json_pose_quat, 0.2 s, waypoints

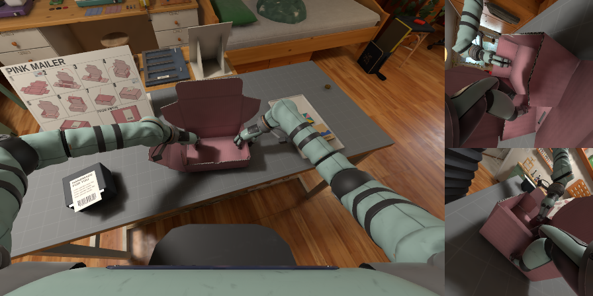R 475 -88 31, -1 6 -100, -8 100 6, 11, tips 14 33 102, 18 57 105, 3 58 103. L 486 121 41, 43 1 -90, -7 100 -2, 0, tips 12 -33 104, 14 -45 104, 4 -41 103. Base. Head 0 55. Camera 81 1 626, 55 0 -84, 0 -100 0
{"right": {"position": [0.475, -0.088, 0.031], "rotation": [0.002, 0.039, -0.999, -0.031], "gripper": 0.011, "thumb": [0.014, 0.033, 0.102], "index": [0.018, 0.057, 0.105], "middle": [0.003, 0.058, 0.103]}, "left": {"position": [0.486, 0.121, 0.041], "rotation": [0.222, -0.036, 0.974, -0.003], "gripper": 0.000, "thumb": [0.012, -0.033, 0.104], "index": [0.014, -0.045, 0.104], "middle": [0.004, -0.041, 0.103]}, "base": [0.000, 0.000, 0.000], "head": [0.002, 0.959]}

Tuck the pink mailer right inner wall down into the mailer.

{"right": {"position": [0.477, -0.091, 0.031], "rotation": [0.003, 0.040, -0.999, -0.032], "gripper": 0.000, "thumb": [0.015, 0.057, 0.089], "index": [0.017, 0.034, 0.095], "middle": [0.003, 0.051, 0.100]}, "left": {"position": [0.486, 0.121, 0.035], "rotation": [0.217, -0.037, 0.975, -0.003], "thumb": [0.009, -0.049, 0.097], "index": [0.017, -0.031, 0.098], "middle": [0.004, -0.039, 0.102]}, "base": [0.000, -0.001, -0.001], "head": [-0.005, 0.957]}
